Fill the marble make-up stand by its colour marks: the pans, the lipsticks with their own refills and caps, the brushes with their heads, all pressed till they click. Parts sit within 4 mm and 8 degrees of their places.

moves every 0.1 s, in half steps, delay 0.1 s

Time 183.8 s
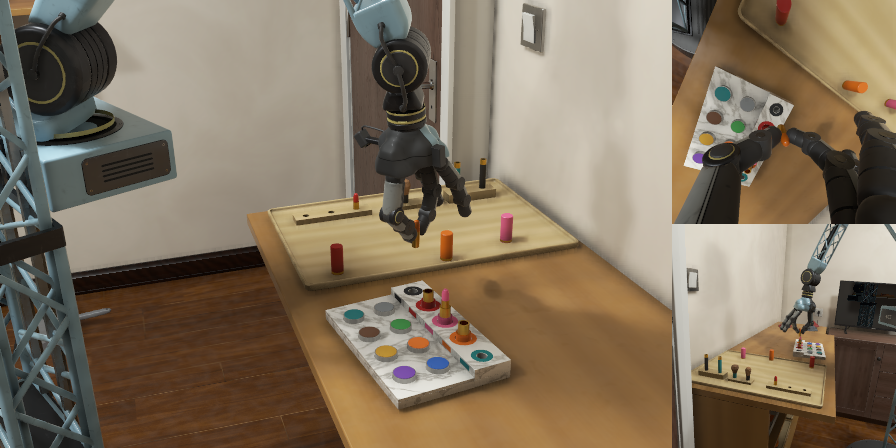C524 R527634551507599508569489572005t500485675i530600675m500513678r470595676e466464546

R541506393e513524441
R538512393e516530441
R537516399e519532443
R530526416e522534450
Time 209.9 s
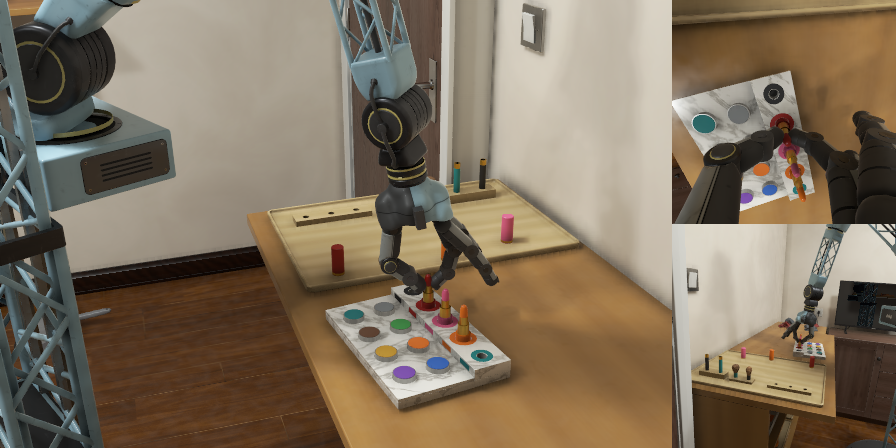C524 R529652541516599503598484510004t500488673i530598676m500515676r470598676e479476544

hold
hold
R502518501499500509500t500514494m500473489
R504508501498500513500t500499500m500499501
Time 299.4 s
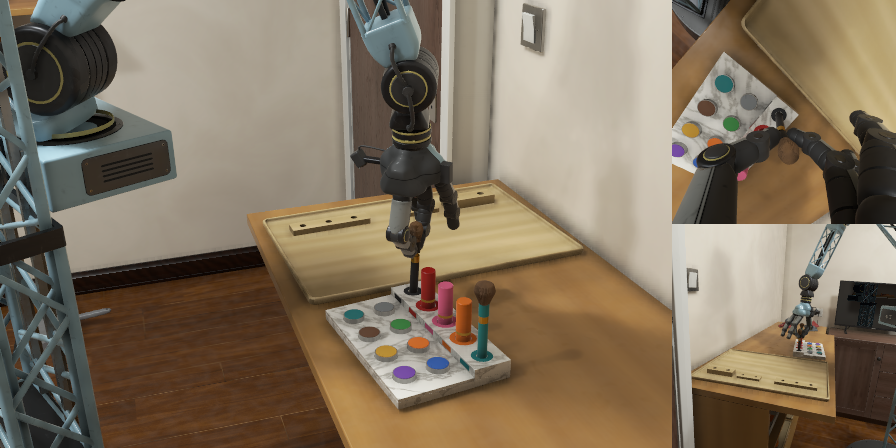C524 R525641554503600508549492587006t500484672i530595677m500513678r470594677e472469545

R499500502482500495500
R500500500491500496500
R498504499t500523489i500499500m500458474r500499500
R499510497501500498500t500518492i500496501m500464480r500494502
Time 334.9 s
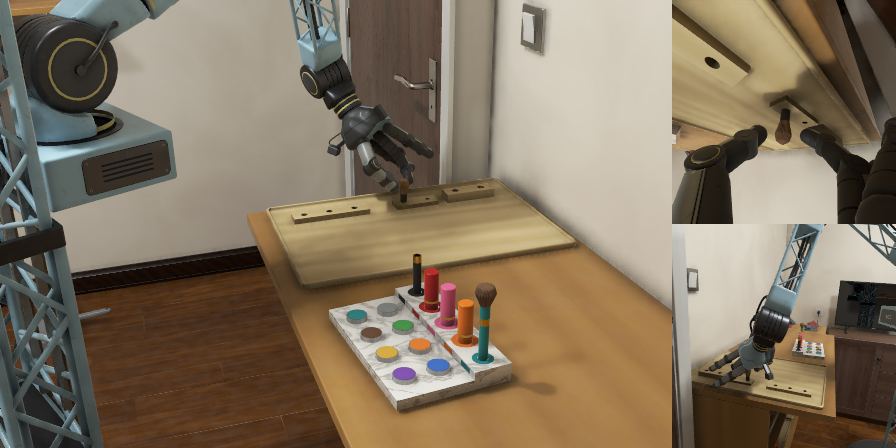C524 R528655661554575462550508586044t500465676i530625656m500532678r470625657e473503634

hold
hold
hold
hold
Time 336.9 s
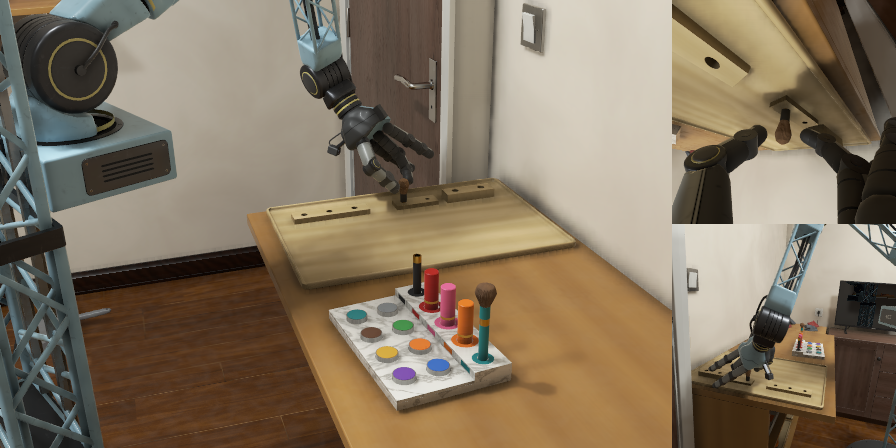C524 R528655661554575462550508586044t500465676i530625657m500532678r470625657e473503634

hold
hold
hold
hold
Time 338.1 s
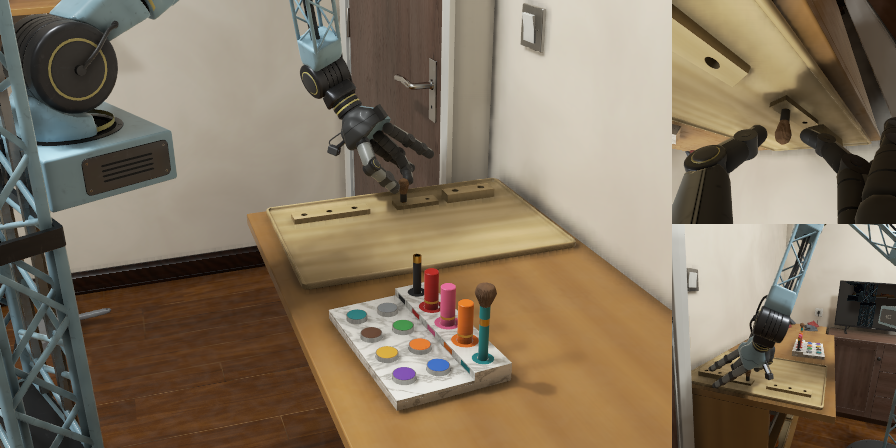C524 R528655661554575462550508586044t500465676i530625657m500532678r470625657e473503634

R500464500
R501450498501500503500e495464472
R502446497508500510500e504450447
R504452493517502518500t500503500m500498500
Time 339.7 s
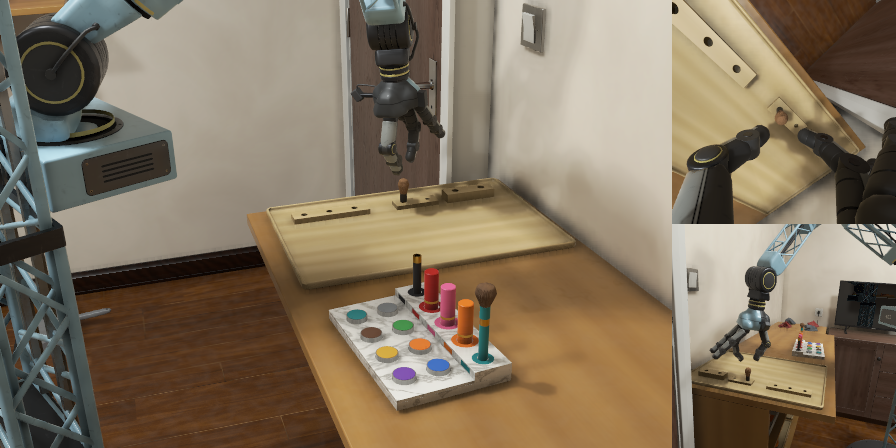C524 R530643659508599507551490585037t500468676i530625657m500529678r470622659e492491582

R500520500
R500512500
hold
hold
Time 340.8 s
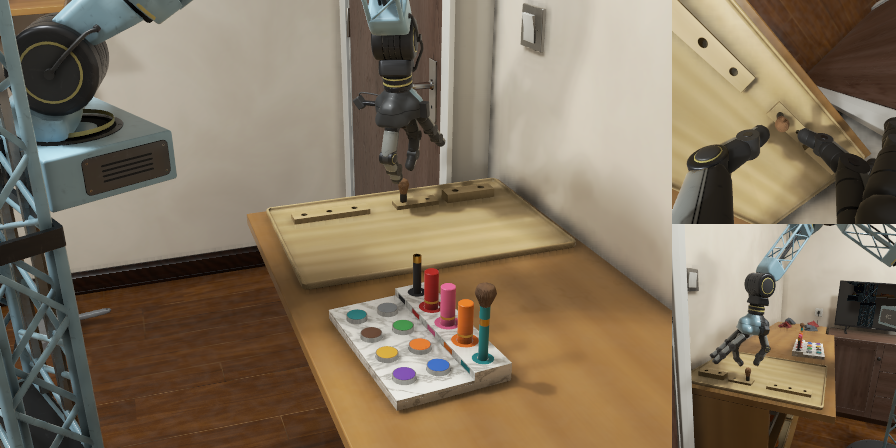C524 R530648659506599509551489585038t500468676i530625657m500529678r470622659e495495580

R499554502
R499552502t500502500m500499500r500502498e517532518
R500540500t500506500m500495500e514526512
R498526499
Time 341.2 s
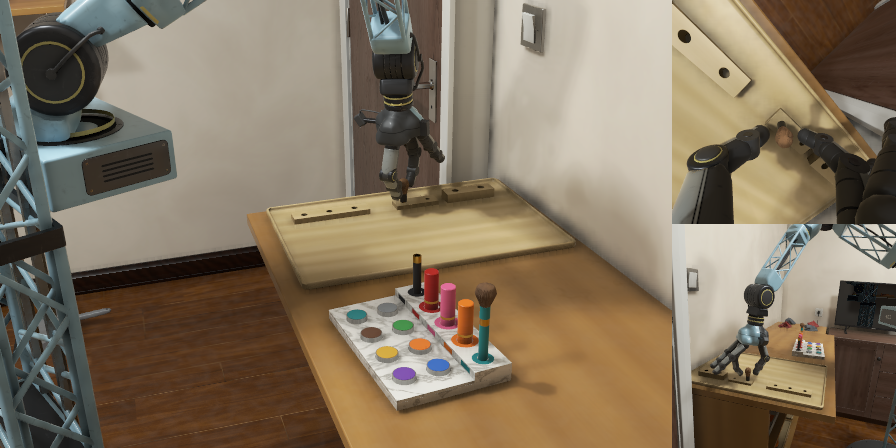C524 R530658660505599510552489585037t500469676i530625657m500529678r470622659e498501583

R500510500t500506500m500495500r500503497
Rt500506500m500495500
Rt500506500m500495500
R500500500t500501499m500495500
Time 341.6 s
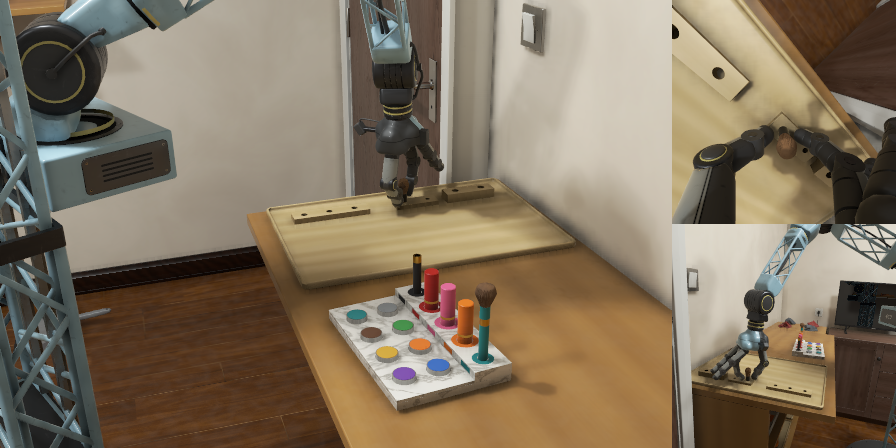C524 R530662659506599510552489585025t500475676i530625657m500523678r470621660e499504584

Rt500500499m500495500
Rm500495500
Rm500495500
Rm500495500
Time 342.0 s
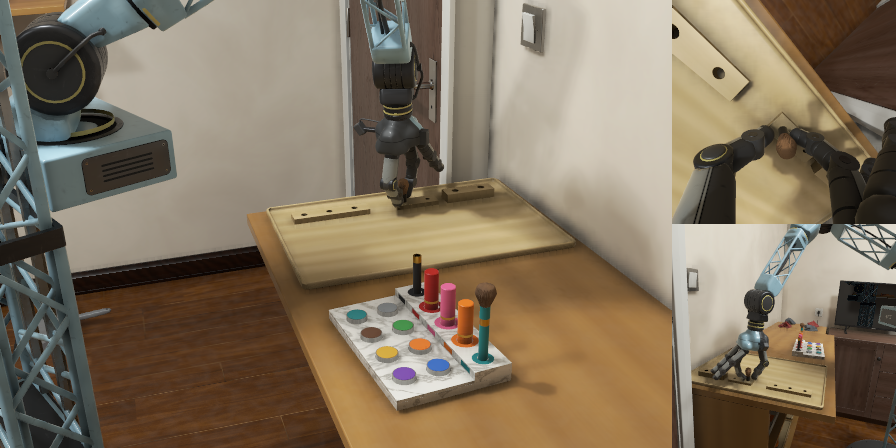C524 R530662659506599510552489585019t500475676i530625657m500517678r470621661e499504584

Rm500495500
Rm500495500
Rt500503499m500496498
Rt500513495i500495504m500482491r500501499
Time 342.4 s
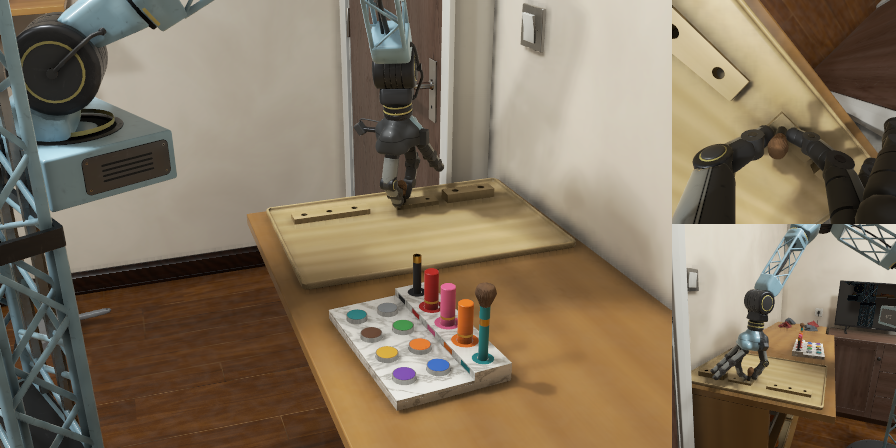C524 R530662659506599510552489585015t500474676i530625657m500513678r470621661e499504584

R500500500t500525490i500493506m500466480r500498501
Rt500535483i500493506m500454467r500495504
Rt500535482i500492506r500494504
Rt500536482i500492506m500455468r500496503
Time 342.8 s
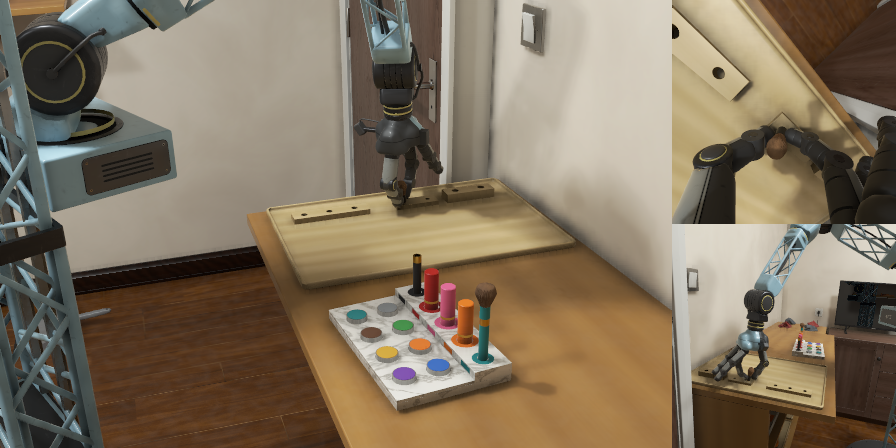C524 R530662659505599509552489585012t500475676i530619662m500510677r470615665e499504585

Ri500492506r500497502
Ri500492505
Ri500492505r500500499
Ri500492505
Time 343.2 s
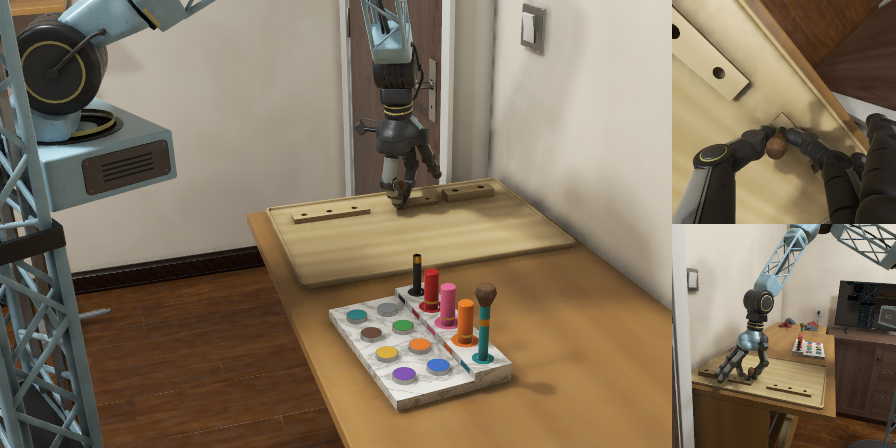C524 R530662659505599509551490585012t500475676i530609669m500510677r470607671e500504585

Rt500526489i500495503m500466480r500502499
Rt500508498i500502499m500489496r500503498
Rt500499500i500505497m500500501r500503498
Rm500501500
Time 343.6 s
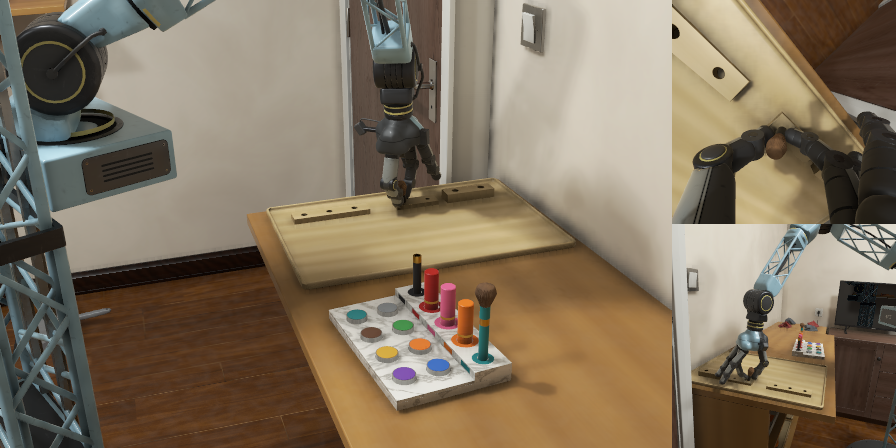C524 R530662659505599509551490585012t500475676i530603673m500510677r470604673e500504585

hold
Rt500499500m500501499
Rt500496500m500503499
Rm500504499
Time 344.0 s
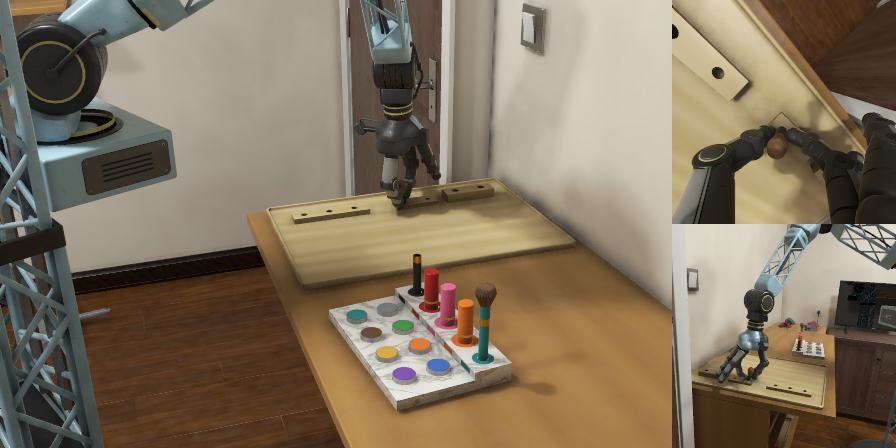C524 R530662659506599510552489585016t500474676i530607670m500512678r470603674e499504584

Rt500498500
Ri500507495m500505501r500509494
Rt500501500i500512492m500507501r500510493
Rt500502500i500513490r500516489
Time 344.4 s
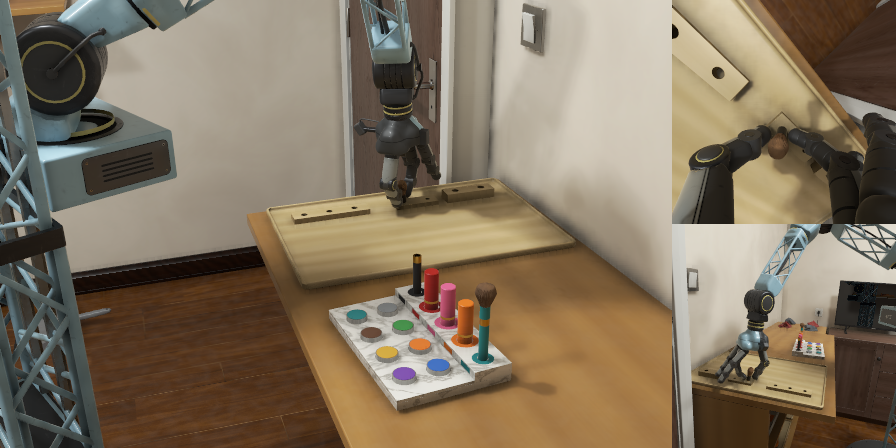C524 R530662659506599510552489585023t500471676i530609669m500517677r470604673e499504584

Rt500503500i500510492m500505501r500512491
Rt500503500
Ri500504497r500505496
R502496501496500502500r500505496
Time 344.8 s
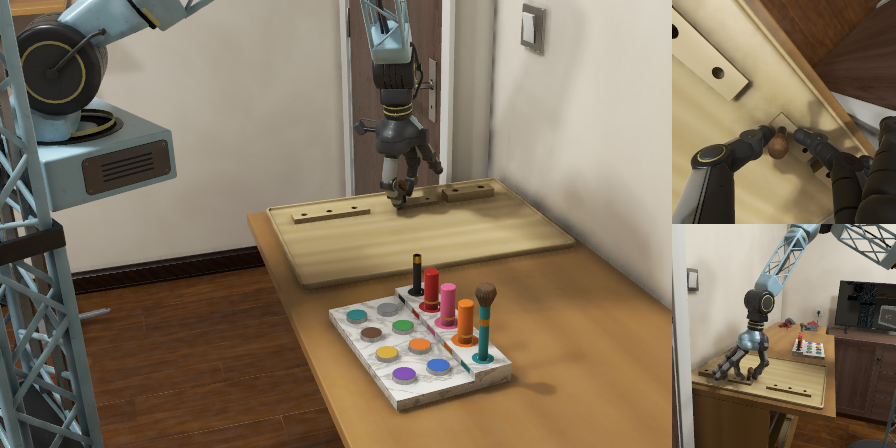C524 R530662659506599510552489585027t500473676i530622659m500523678r470615665e499504584

R501496503495500504500i500501499r500505496
Rr500505496
Rr500505495
Rm500499500r500505496
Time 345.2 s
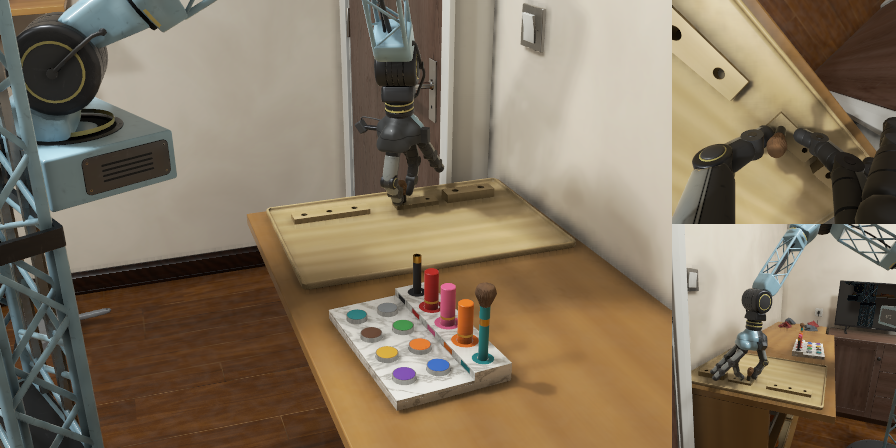C524 R530661660504600508552491585026t500474676i530624657m500523678r470620661e500505585

R500498500t500504500m500496500
Rt500505500m500495500
Rt500505500m500495500
Rt500505500m500495500
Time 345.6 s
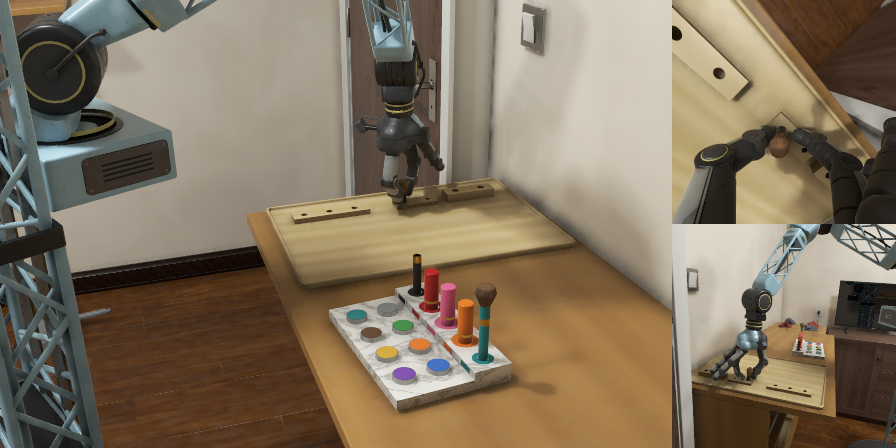C524 R530661660504600508552491585021t500477676i530624657m500520678r470622659e500504584

Rt500505500m500495500
Rt500505500m500495500
Rt500501499m500498499
Rt500514494i500496503m500478490r500499500
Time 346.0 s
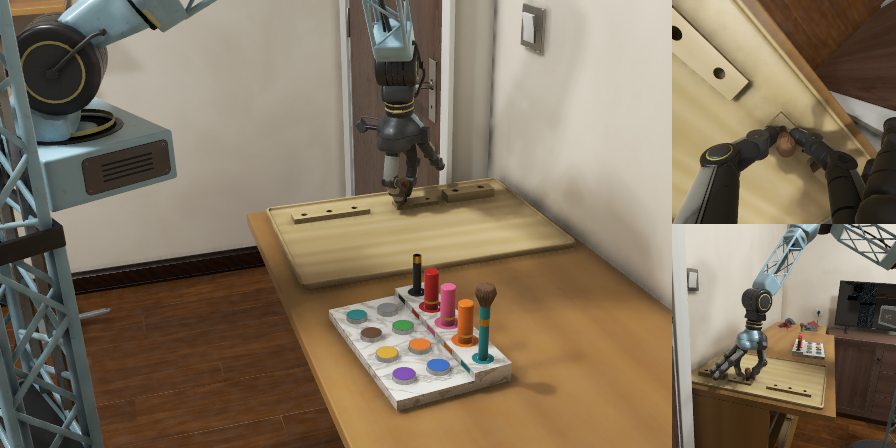C524 R530661660504600508552491585012t500481676i530624657m500516679r470622659e500504584

Rt500526487i500493506m500461477r500496503
Rt500533481i500492506m500452467r500493505
Ri500492506r500494504
Rt500532482i500492506m500452468r500496503
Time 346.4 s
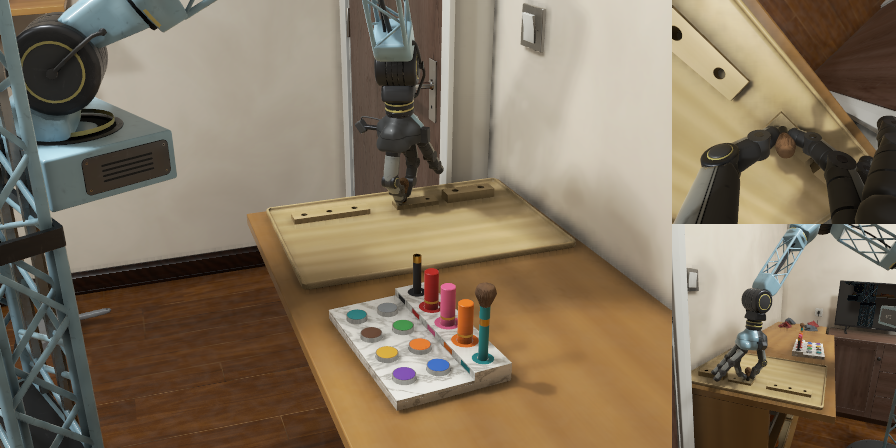C524 R530661660504600508552491585008t500483675i530618662m500514677r470614666e500504584

Ri500492505r500499501
Rt500531483i500492505
Ri500492505r500501499
Ri500492505
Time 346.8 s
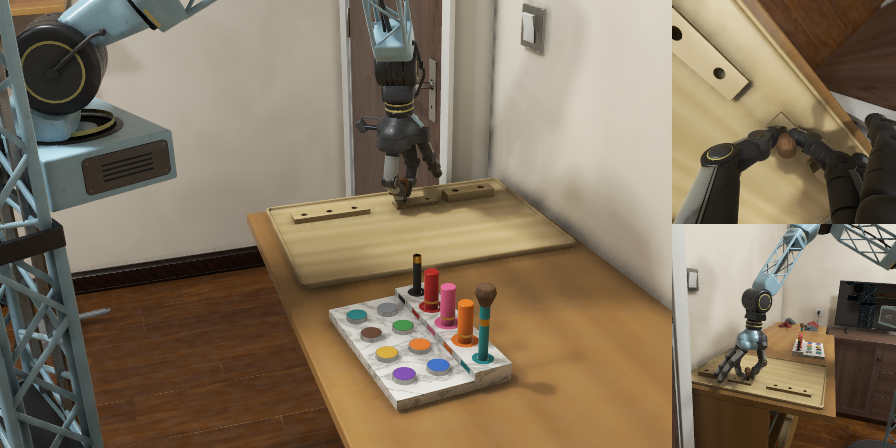C524 R530661660504600508552491585007t500484675i530608669m500514677r470608670e500504584

Ri500492505m500452467r500499500
R498498499i500492504r500497502
R499496497r500495503
R499492497
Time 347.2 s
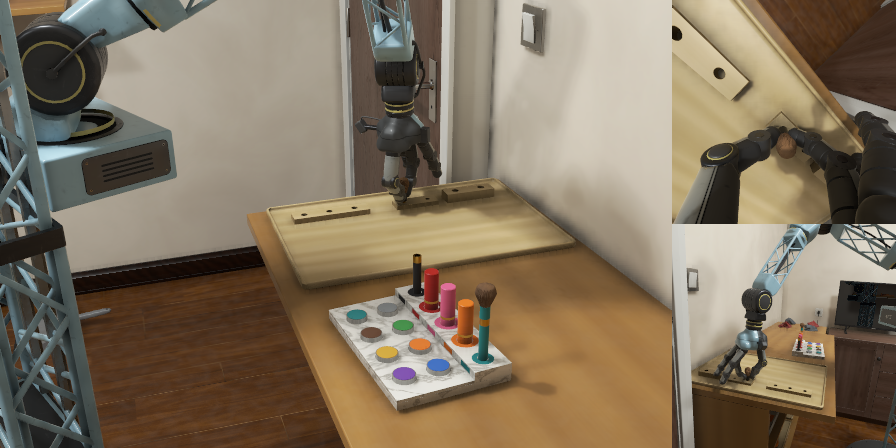C524 R530661660504600508552491585007t500484675i530599675m500514677r470607670e500504584

R499490497i500498501
R500486500r500498501
R500484500
R500480500r500498501
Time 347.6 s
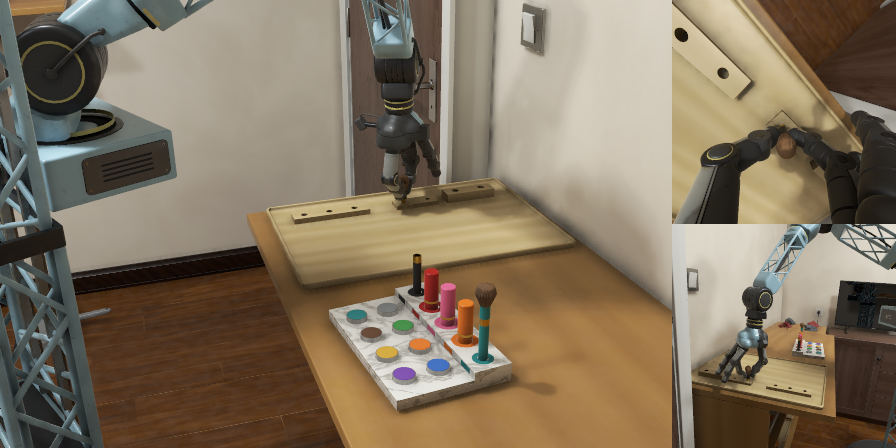C524 R530659659504600508552491585007t500484675i530595676m500514677r470603673e499503584

R500480500
R500482500r500498501
hold
hold
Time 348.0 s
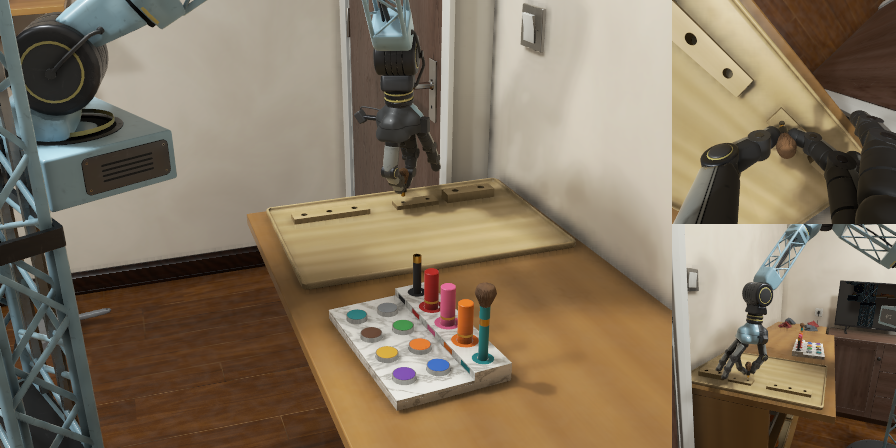C524 R530655659504600508552491585007t500484675i530595676m500514677r470601674e498500582

Rr500498501
hold
hold
R500492500
R501480496
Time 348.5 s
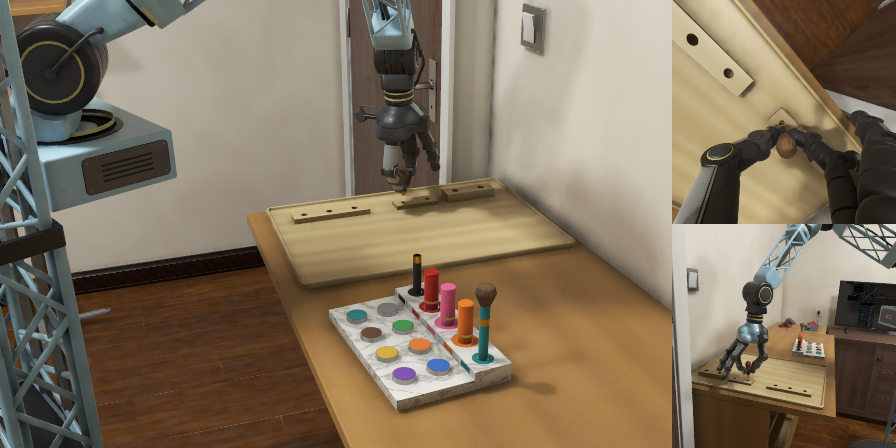C524 R530655659504600508552491585007t500484675i530595676m500514677r470599675e498500582

R500466483
R499456466e485466461
R499450441e480458443
R498452417e476452428
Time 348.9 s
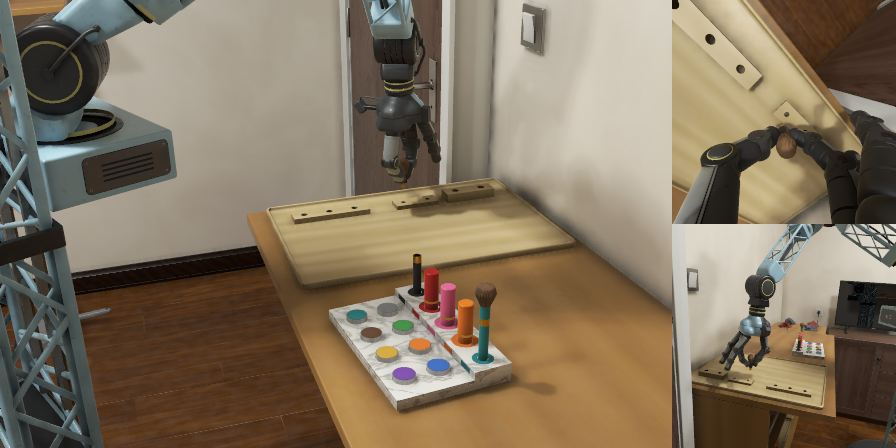C524 R530648655504600508552491585007t500484675i530595676m500514677r470599675e496496578

R496458398e472452421
R496464391500502500500e469456417
R497470387e467460417
R497474387e467464417
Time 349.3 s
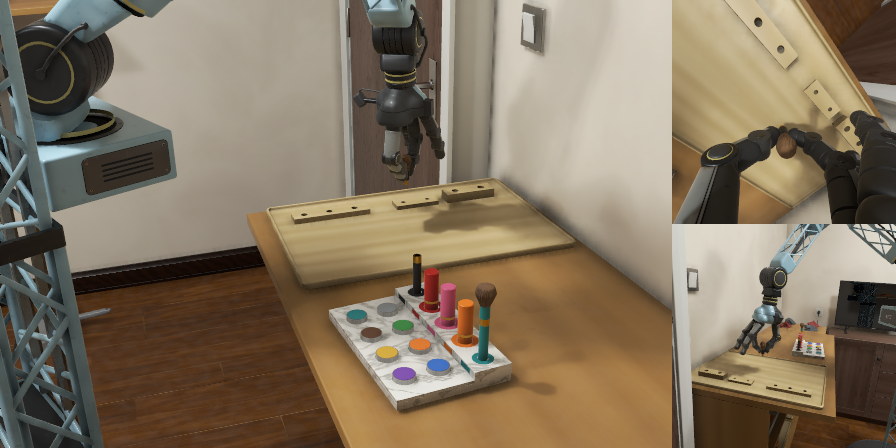C524 R529640634505600508552491585007t500484675i530595676m500514677r470599675e490486563

R497478387e467470420
R498482385500502500500e466472419
R496484384e464476420
R496486384e462480421
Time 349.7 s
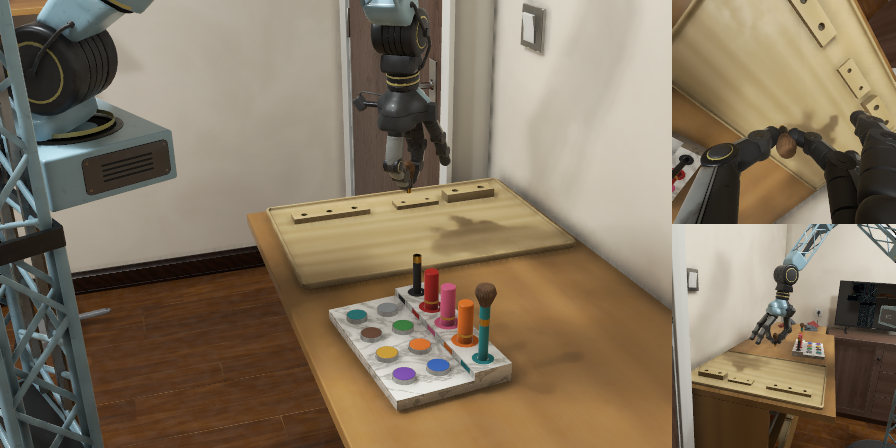C524 R529635611505599508553490584007t500484675i530595676m500514677r470599675e483479546

R496488384e461484423
R498490385500502500500e459486424
R498490385e459488424
R496494384e459494424
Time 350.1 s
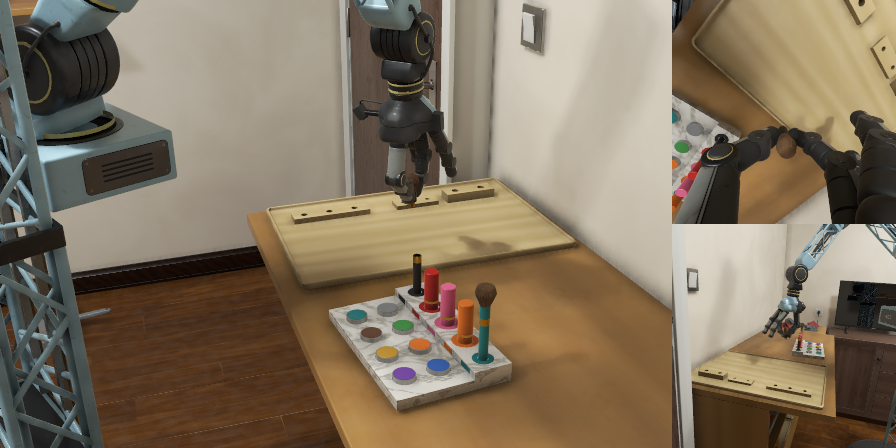C524 R528633587506599509553489584007t500484675i530595676m500514677r470599675e475475530

R496498384e460498427
R497500387500502500500e459500432
R496502398e465502440
R497506416e471504449
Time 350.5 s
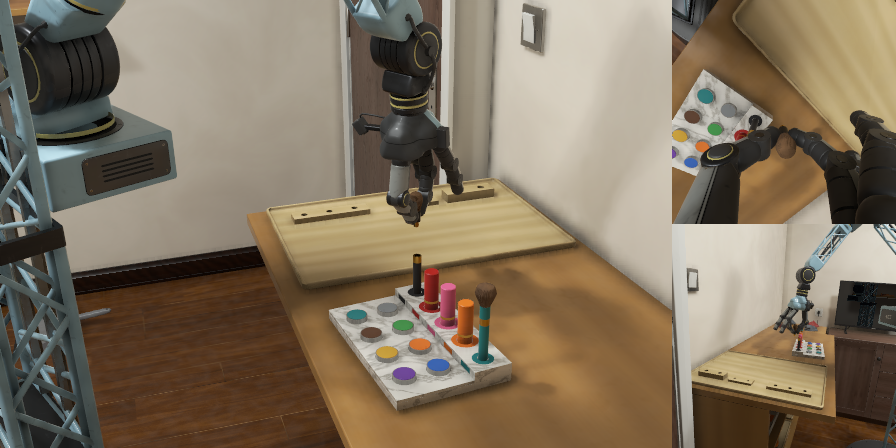C524 R527632564506599509554489583007t500484675i530595676m500514677r470599675e466474515

R498510438e483506464
R498510460e493506478
R499508480498500499500e498504492
R500506493
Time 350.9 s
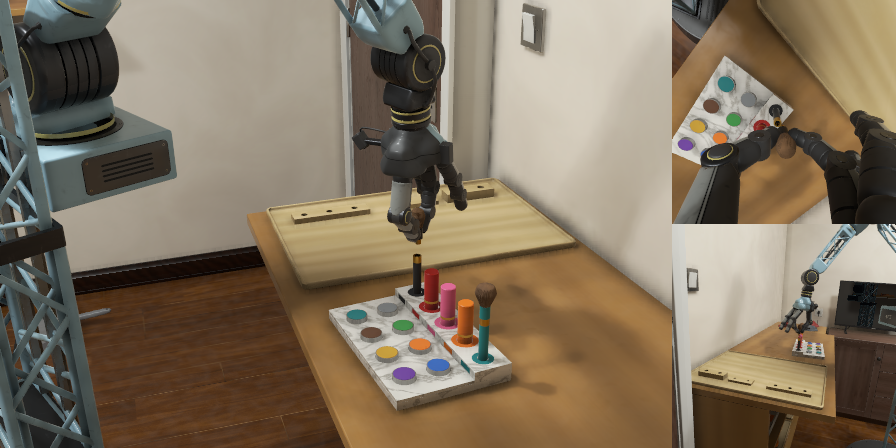C524 R527634553506599509554489583007t500484675i530595676m500514677r470599675e462476506

hold
hold
hold
hold
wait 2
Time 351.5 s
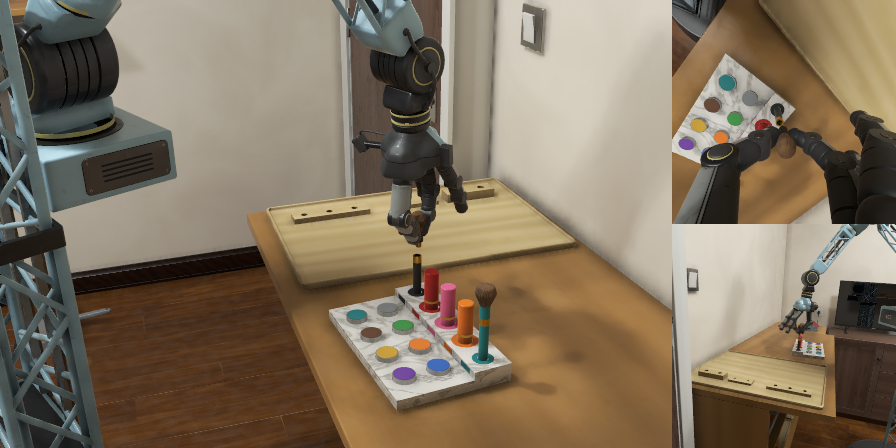C524 R527634552506599509554489583007t500484675i530595676m500514677r470599675e462476506

hold
R499506497501500503500
R498514496501500506500
R498518496
R498518499
R499514502
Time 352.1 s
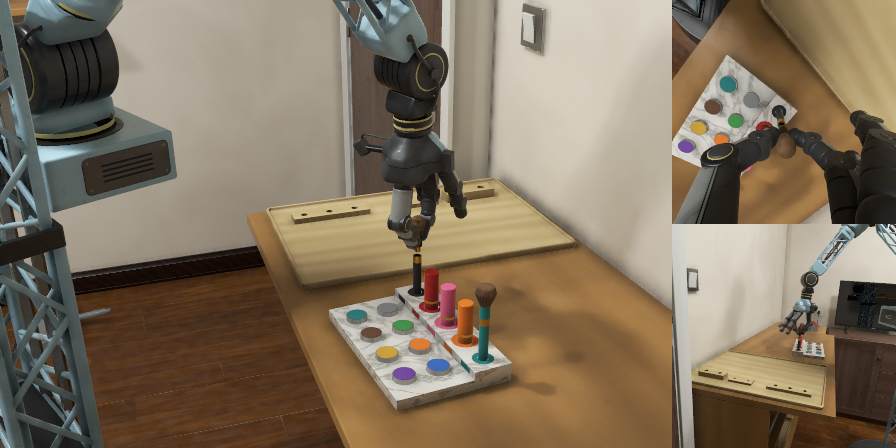C524 R527637552504599509554490583007t500484675i530595676m500514677r470599675e464478505

R500512500
hold
hold
R500504500499500502500
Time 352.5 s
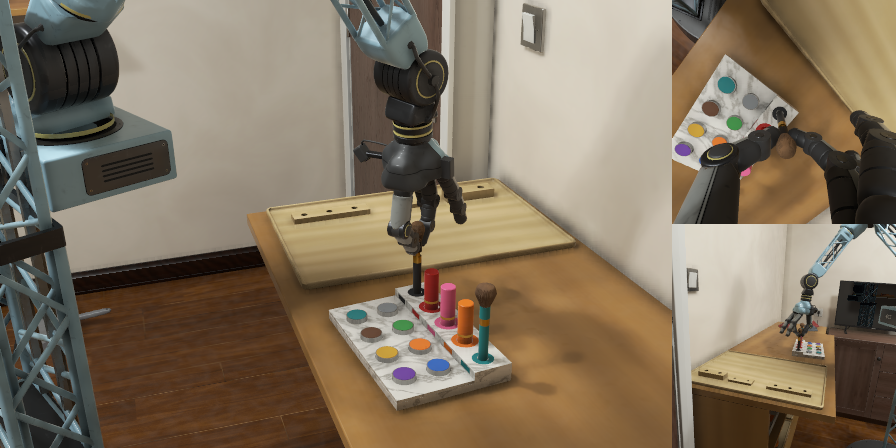C524 R527639552504599509554490583007t500484674i530595676m500514677r470599675e465479505

hold
hold
R498506499501500498500
R498508499
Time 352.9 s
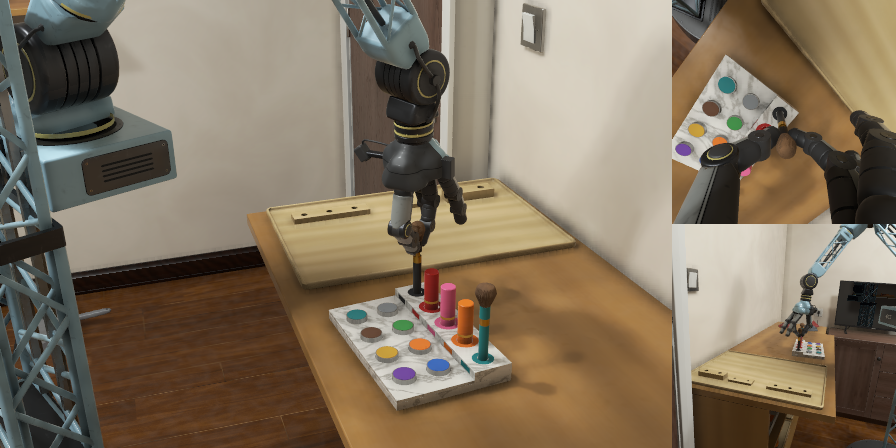C524 R527639552503600509554491583007t500484674i530595676m500514677r470599675e466479505

R498510499
R500512500503500499500
R498514499
hold
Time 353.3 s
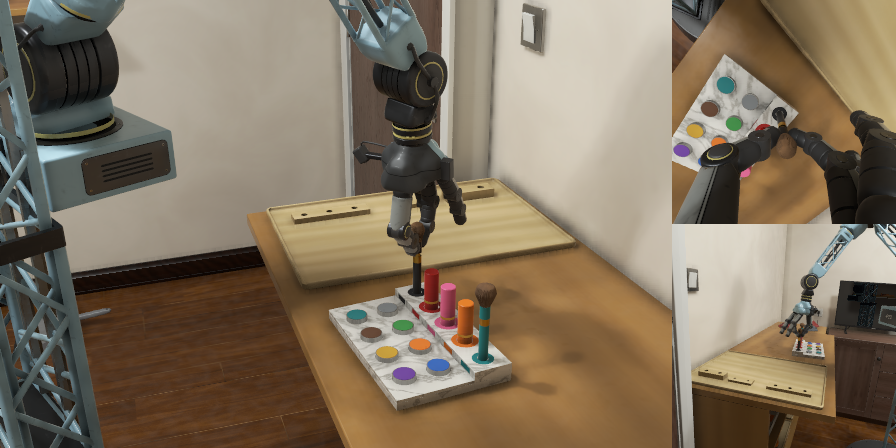C524 R527640552504599510554489583007t500484674i530595676m500515677r470599675e466480504

R498512499
hold
Rt500530484r500499500
hold
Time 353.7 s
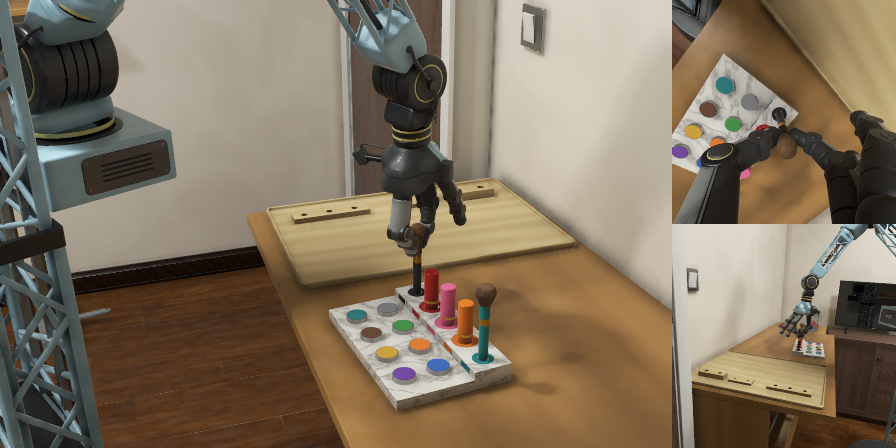C524 R527640552505599511554489583007t500484674i530595676m500515677r470599675e465480504

Rm500451466r500498500
R498518499501500498500r500497501
R496524499505500496500
R496528499505502496500t500531483m500452468r500498501
R497532498505502496500
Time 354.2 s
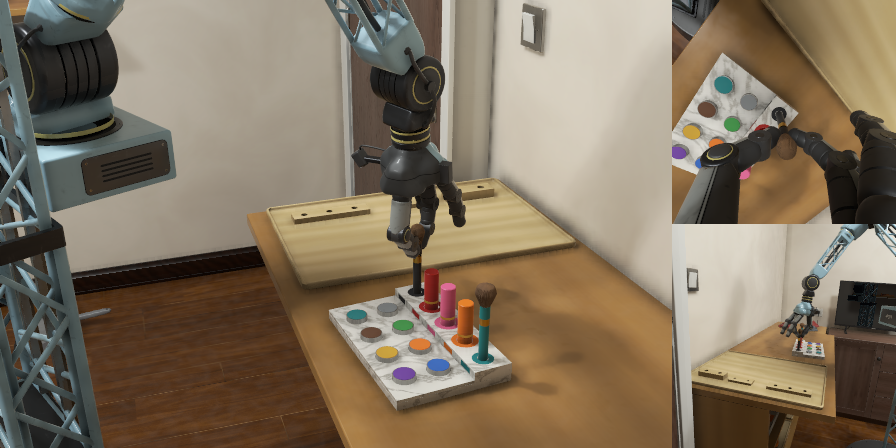C524 R526640552506599512554487583007t500485674i530595676m500515677r470596676e465480503

R497528501
hold
hold
R500522500
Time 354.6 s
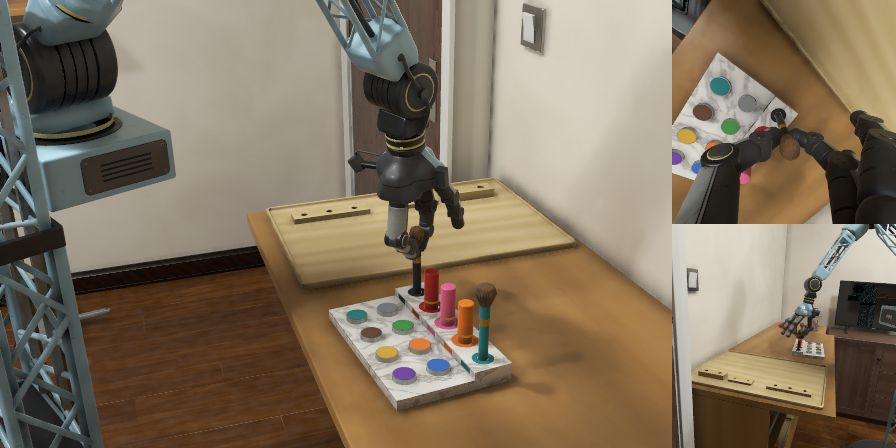C524 R526642551509599514554483582007t500486673i530595676m500516677r470595676e465480502

Rt500522490m500460479
R502514501497500505500t500508497m500485495
R503506502493500507500t500499500m500499500
R504504505492500509500m500499500
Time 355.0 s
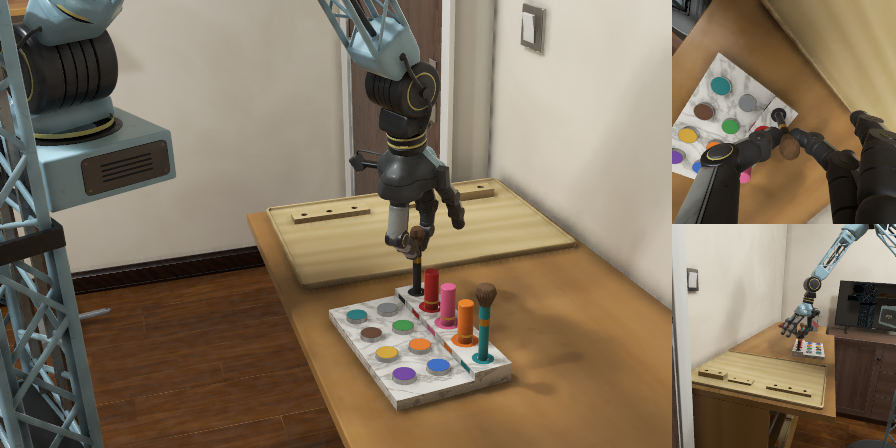C524 R526641551507599513554485583008t500486673i530595676m500517678r470595676e465480503

R501500506493500507500t500499500m500499500
Rt500499500m500499500
R500500500t500497500m500501499
Rt500491501i500510495m500506499r500510495
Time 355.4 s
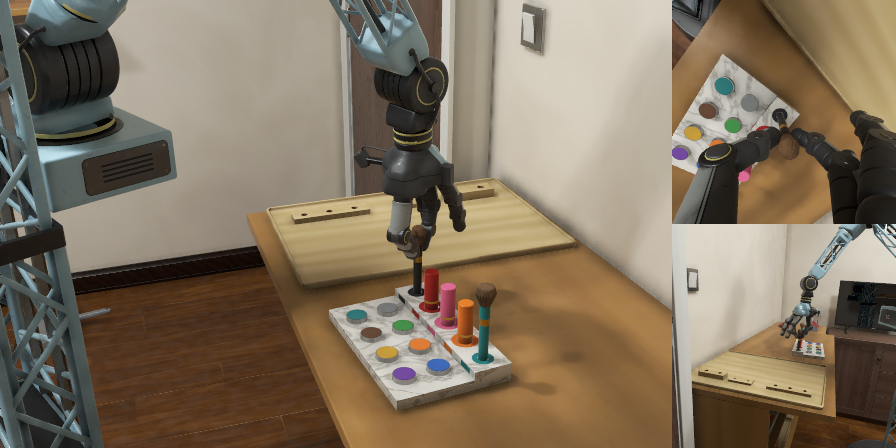C524 R527641552504600509555490583012t500484673i530595676m500519678r470595676e467480506

Rt500484502i500517491m500512499r500517491
Rt500484502i500522486m500512500r500517490
Rt500490502m500507501r500516489
Ri500512490r500514489
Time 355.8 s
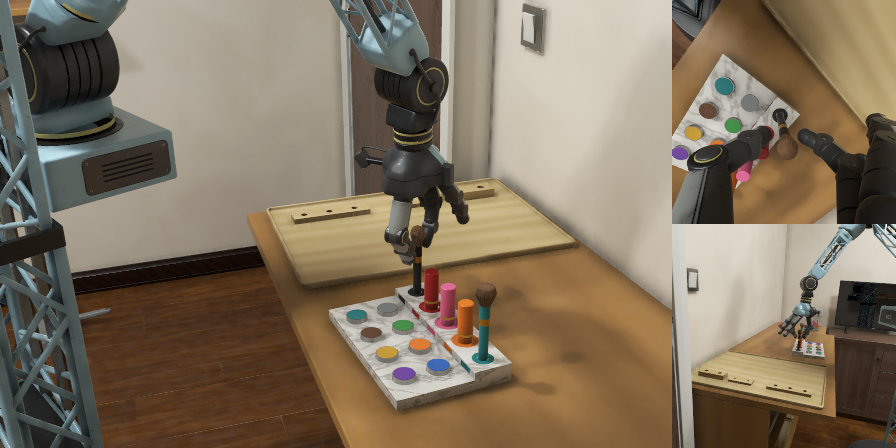C524 R527641552504600509555490583038t500469675i530614666m500530677r470611667e467480506

Ri500508494r500511492
R500498500i500506495
R500492500r500503498
R500482500
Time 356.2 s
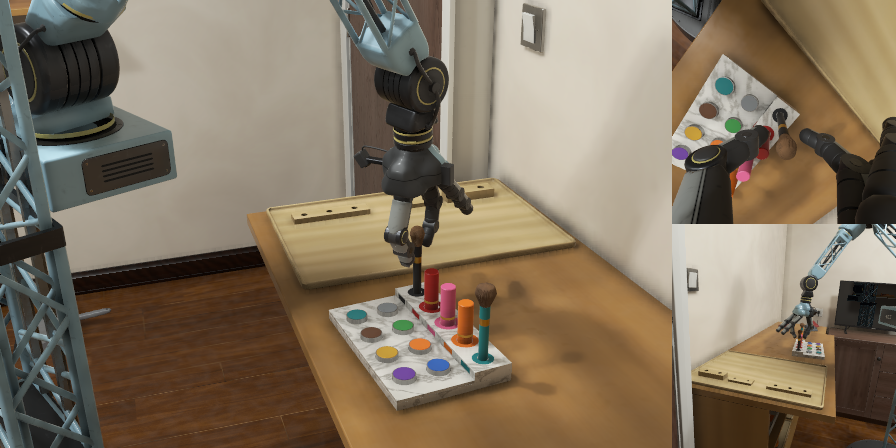C524 R527641552503600509555491583041t500467676i530624658m500531678r470624657e467480506

R497464501e475484490
R496446502
R483426503497500501500
R469416510496500502500t500498500m500502500r500501499
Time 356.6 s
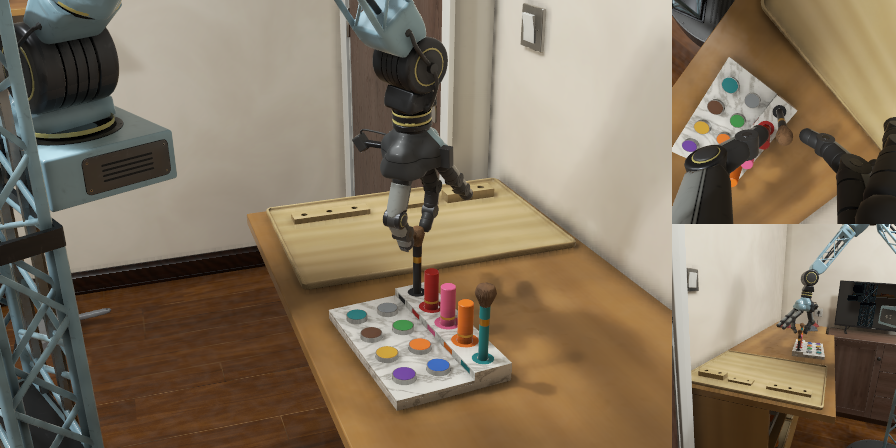C524 R526633552504600509555491583041t500467676i530624657m500531678r470624658e462477505

R446416519495500504500t500495500m500505500
R432424522492500504500t500491500m500508500e427438537
R429442522492500504500m500507500e436446541
R437458522492500504500r500502498
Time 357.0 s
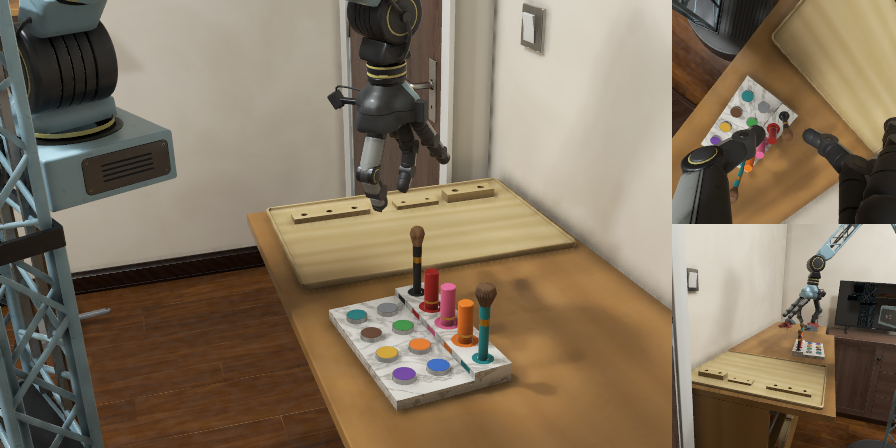C524 R515616555502600504555496583053t500461676i530625657m500537678r470623658e448464511

R451476515495500504500
R466488511
R481496507498500503500
R492500504
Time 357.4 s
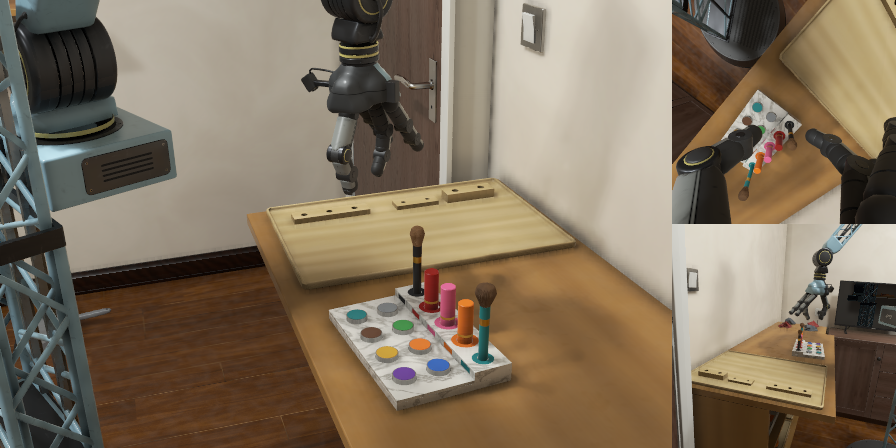C524 R506612558501600501555499584059t500458676i530625657m500540678r470623659e439456519

hold
hold
R499500497
hold
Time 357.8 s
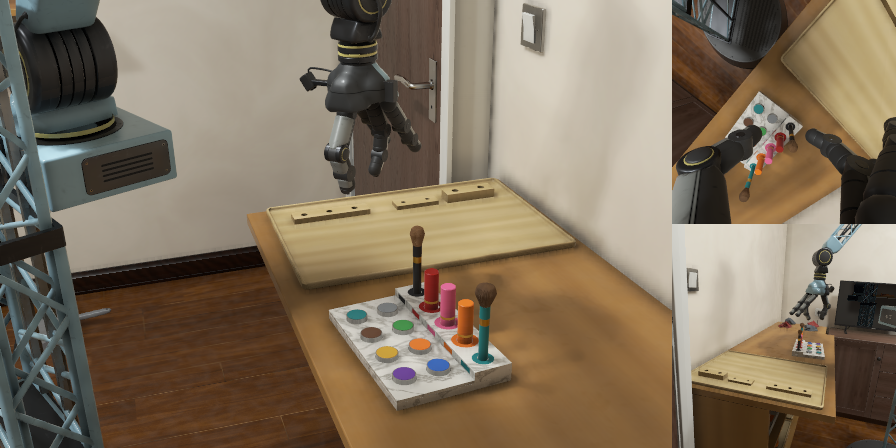C524 R505612558500600500555500584059t500458676i530625657m500540678r470623659e440456520

hold
hold
hold
hold
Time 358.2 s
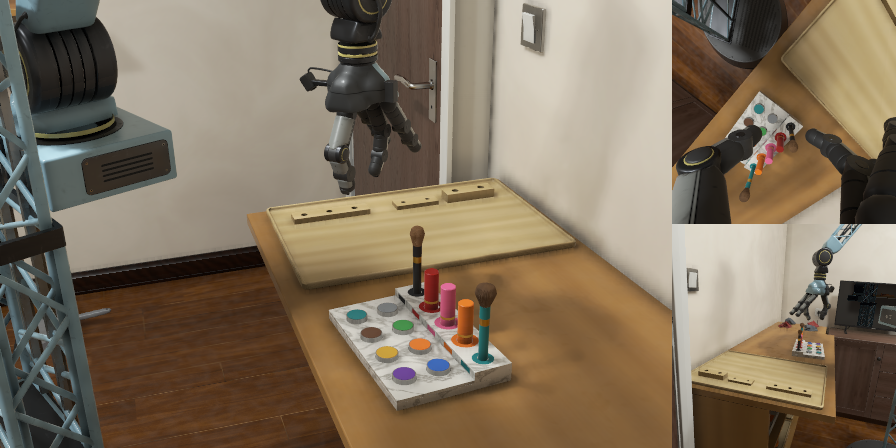C524 R505612558500600500555500584059t500458676i530625657m500540678r470623659e439456519

hold
hold
hold
